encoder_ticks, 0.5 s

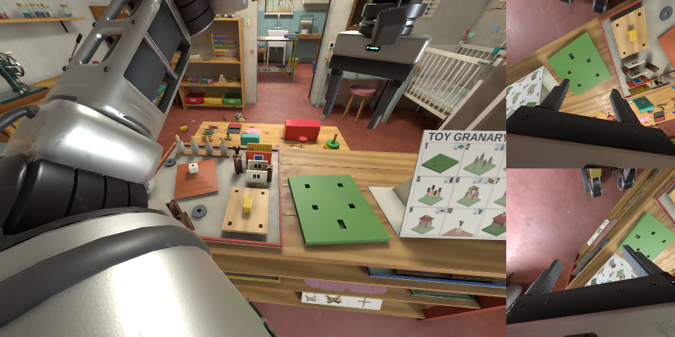R joints 152 47 -119 108 -47 98 -127, 343 -212 385, 0 0 -100, 0 100 0, 110. L joints 125 31 -103 88 -61 96 -124, 450 132 336, 1 0 -100, -2 100 0, 74. Torso joints 381. Base. Head 43 43. Camera 100 56 480, 53 50 -68, 69 -73 0
3773,2586,698,3272,1510,3165,602,110,3465,2396,875,3045,1351,3144,642,74,381,0,0,2048,2541,2537

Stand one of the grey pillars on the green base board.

3772,2585,697,3272,1509,3164,602,110,3460,2593,808,3163,1258,3100,650,36,382,0,0,2048,2540,2537
